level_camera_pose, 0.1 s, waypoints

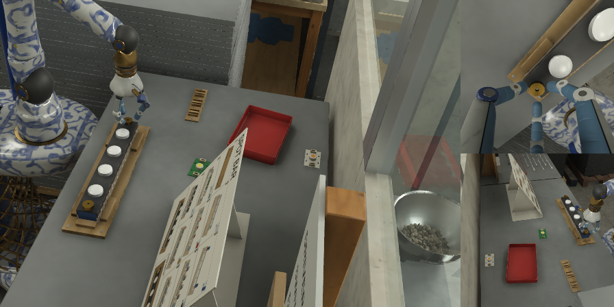R -205 1028 1329, 1 100 0, -100 1 -9, 37, tips 0 -27 146, 23 13 146, -23 13 147. Base. Camera 1110, 6 65 76, 100 -10 0
R449757582501600500400501491037t500500500i500500500m500500500 B500500500

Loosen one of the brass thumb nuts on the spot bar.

R449759582501600500400501491036
